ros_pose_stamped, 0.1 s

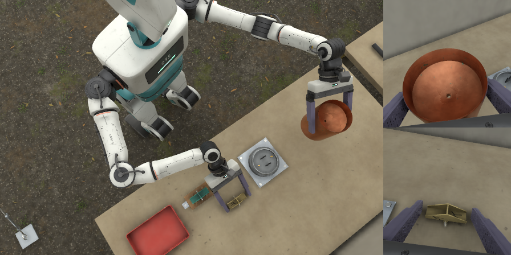R 681 -208 871, 75 -21 -62, -26 -97 0, 96. L 742 183 1049, 64 -45 -62, -58 -82 0, 115. Base. Camera 522 -301 1927, -15 19 -97, 76 65 0
right_pose: {position: {x: 0.6807, y: -0.2078, z: 0.8711}, orientation: {x: 0.893, y: -0.118, z: 0.430, w: 0.059}}
right_gripper: {position: 0.0965}
left_pose: {position: {x: 0.7420, y: 0.1835, z: 1.0486}, orientation: {x: 0.857, y: -0.271, z: 0.417, w: 0.133}}
left_gripper: {position: 0.1154}
base: {forward: 0.0000, left: 0.0000, turn_left: 0.000}

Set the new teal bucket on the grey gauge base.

right_pose: {position: {x: 0.6710, y: -0.2065, z: 0.8895}, orientation: {x: 0.893, y: -0.118, z: 0.431, w: 0.058}}
left_pose: {position: {x: 0.7417, y: 0.1833, z: 1.0500}, orientation: {x: 0.857, y: -0.270, z: 0.417, w: 0.133}}
left_gripper: {position: 0.1020}
base: {forward: -0.0001, left: 0.0000, turn_left: 0.000}
